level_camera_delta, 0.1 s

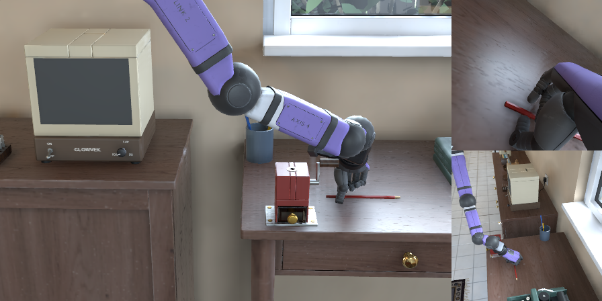R 265 656 1406, -6 100 2, 21 0 98, 8, tips 18 29 104, 18 66 105, 6 37 87, -8 31 79, -18 33 71. Base. Camera 655, 0 36 93, 100 1 0

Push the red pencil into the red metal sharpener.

R501502500500500500501t500500500i500500500m500500500r500500500l500500500
